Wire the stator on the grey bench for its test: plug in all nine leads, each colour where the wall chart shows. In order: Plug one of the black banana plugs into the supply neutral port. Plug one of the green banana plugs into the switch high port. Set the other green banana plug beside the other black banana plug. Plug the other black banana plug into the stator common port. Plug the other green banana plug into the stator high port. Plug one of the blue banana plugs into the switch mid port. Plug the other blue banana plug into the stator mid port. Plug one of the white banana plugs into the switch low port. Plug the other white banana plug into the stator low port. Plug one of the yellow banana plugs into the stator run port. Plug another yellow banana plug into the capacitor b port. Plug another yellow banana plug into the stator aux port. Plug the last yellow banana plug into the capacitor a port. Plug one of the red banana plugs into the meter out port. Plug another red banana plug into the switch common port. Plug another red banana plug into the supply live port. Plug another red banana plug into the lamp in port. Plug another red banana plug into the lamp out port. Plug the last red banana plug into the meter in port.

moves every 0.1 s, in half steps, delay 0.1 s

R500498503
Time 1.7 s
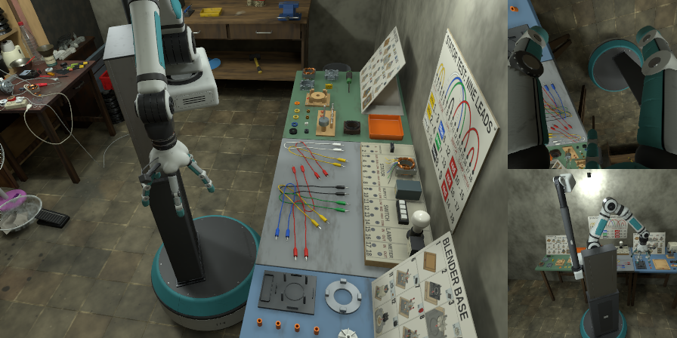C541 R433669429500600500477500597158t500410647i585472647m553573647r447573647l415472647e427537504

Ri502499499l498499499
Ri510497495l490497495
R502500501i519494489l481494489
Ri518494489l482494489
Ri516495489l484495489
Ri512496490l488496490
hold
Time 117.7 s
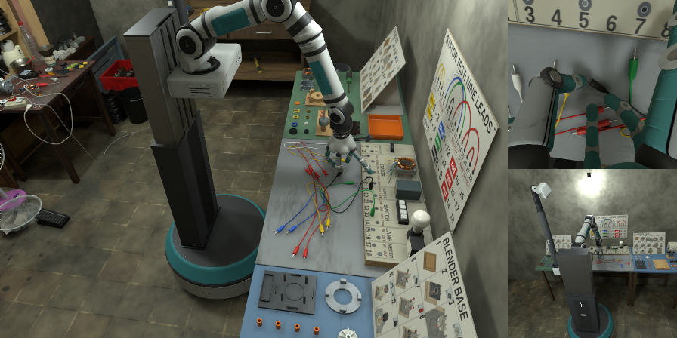C541 R564740528511599507416513447036t500474646i613463629m515521647r484521646l387463629e508590544

R494514495496468499500
R494514495497468498500
R492512497495468496500
R492512497494470498500
R496520499498484499500
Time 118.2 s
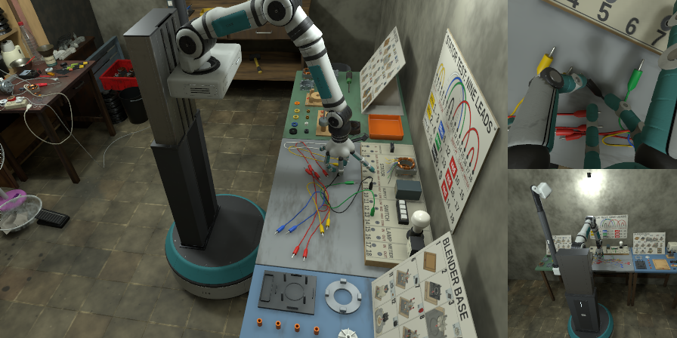C541 R563744527511599505436511424036t500474646i613463629m515521647r484521646l387463629e509593543

R498526499502496497500
R495524496
R494516495t500502500m499498500r501499500
R495510496t500505500m497496500r503497500
Rr502499501
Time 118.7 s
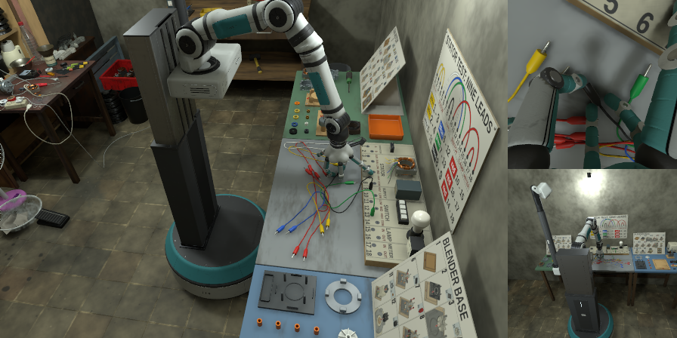C541 R562749526512599506439512421033t500475647i613463629m515519646r485519645l387463629e510597542

R499508502t500505500m497497500r502499501
R500508503t500502499m499500500r499502501
Rt500503498i497501503m499499499r500500499l503501503
R498508503i495502505l506502505
Rt500504499i494502505m499498499r501499500l506502505
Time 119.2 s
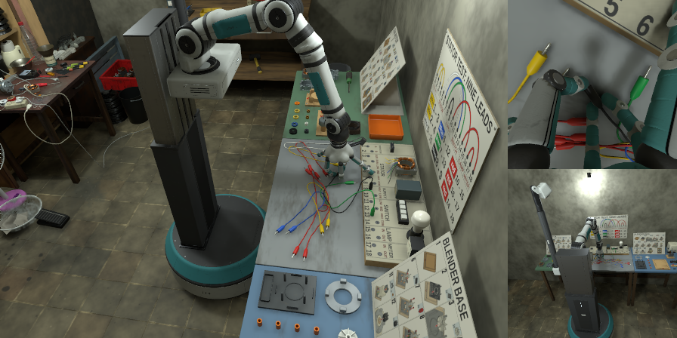C541 R562750526512599507439513421027t500478646i612463630m512517646r487517645l388464630e511598542

R498506503i494502505l505502505
R499506504502502501500l506502504
R499506504504502498500i494502505l505502504
R496506502512500494500
R493504499520498488500
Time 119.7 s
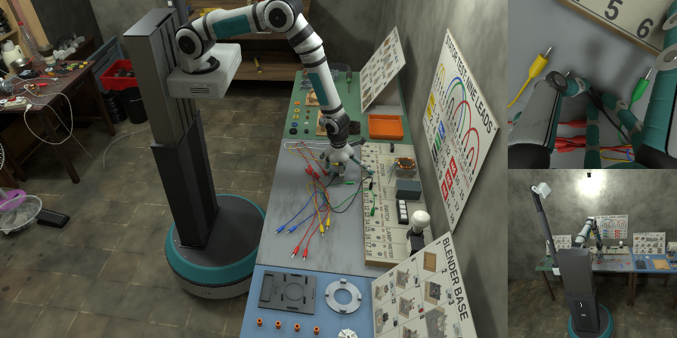C541 R563750527515599508439516422024t500481646i609465632m512516645r488517645l397467637e510598542

R491502498524498483500i494502505l502500501
R492502497526498482500i495502504m498500500r499501501
R494502498528498481500i496501503
R494502498526498480500m498501501
R496502499515498487500
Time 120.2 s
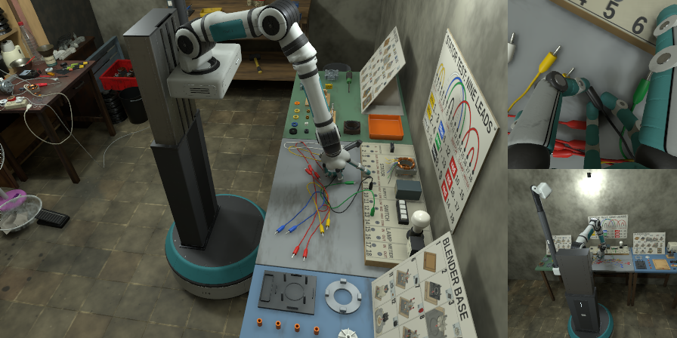C541 R562749526529591529445541427023t500480646i603467637m512515645r489515644l399467638e506600533

R499502502506500495500r499502502
Rm499501500r500502501
hold
R498502503504500498500r500501501
R497502500513498493500m499500500
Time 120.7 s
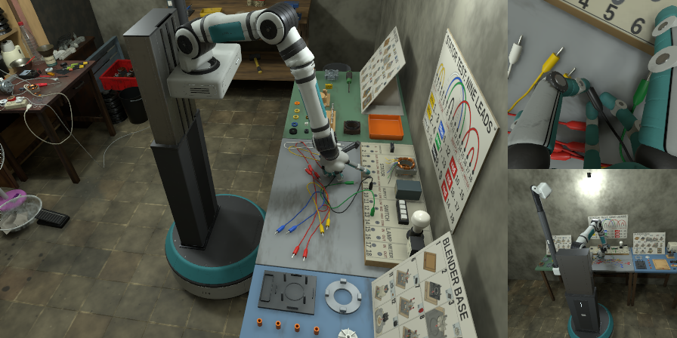C541 R562749526533588534447547429021t500481646i602467638m511514645r489515644l399467638e505601529

R494502498522496484500t500499500m500500501r499500500
R492500497522498482500
R495500496519500485500m500501500
R496500499517500488500t500501500
R496500499517500485500
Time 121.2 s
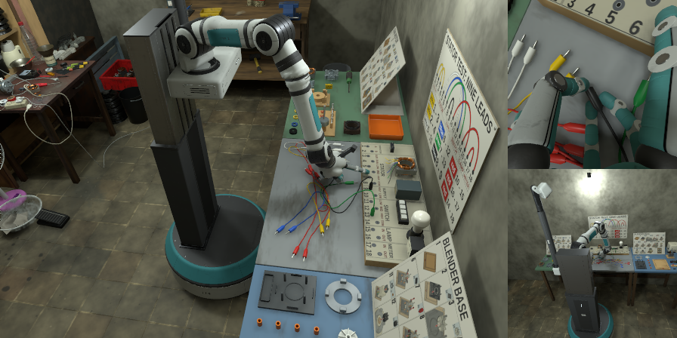C541 R562749526542577548455564437020t500480646i602467638m511513645r489513643l399467638e502607523

R494502498522500482500r499503502
R492502497526500480500r499504502
R494504498518500486500r498506503
Rr498508503
Rm500501501r498510504
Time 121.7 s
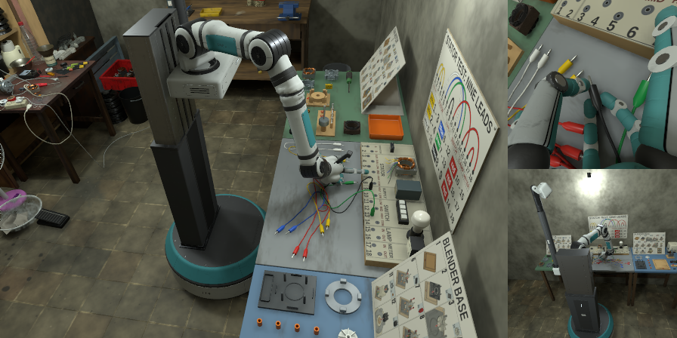C541 R561748525551562559464578449017t500481646i602467638m511514644r490508642l399467638e499615517

Rr498512504
Rr497513504
R496506505r497514505
Rm500502501r497515505
Rr497516505
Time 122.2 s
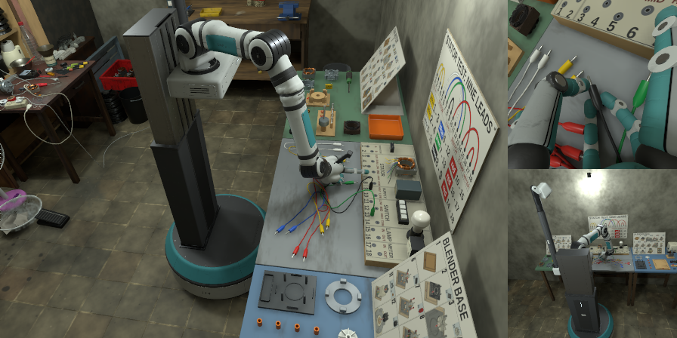C541 R561747525551563559464578449018t500481646i602467638m512514645r490510642l399467638e499616516

Rr496516505
Rr496517505
Rr496517505
Rr496518505
Rm500500499r496518505
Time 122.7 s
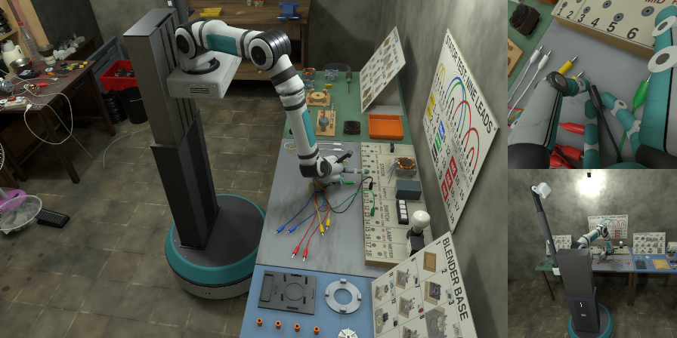C541 R562747525551563559464578449020t500481646i602467638m511515646r489511643l399467638e499615517

Rr496519505
Rr496519505
Rt500501501i511497491m499500501r498510505l488496491
Rt500503501m499499502r500504504
Rt500504500r500503503l490497492
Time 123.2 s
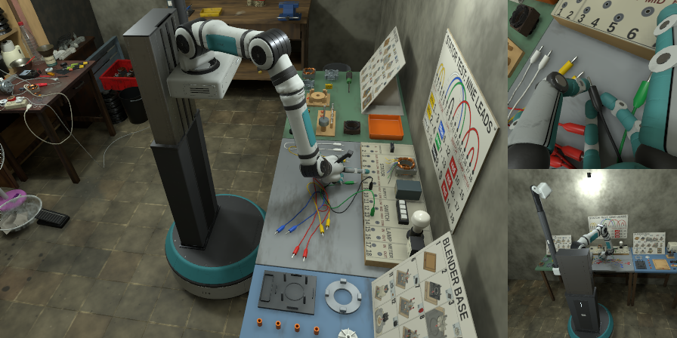C541 R562747525550563559464578449020t500481646i607465635m511515646r489512644l394465635e499615517

Rt500503500m497497500r502501502
Rt500506497i499500500m496496497r502500499l499500499
Rt500513492i497501503m491491493r506495495l503501503
Rt500518489i494502505m489488491r509491493l506502505
Rt500515492i494502505r507493495l506502505
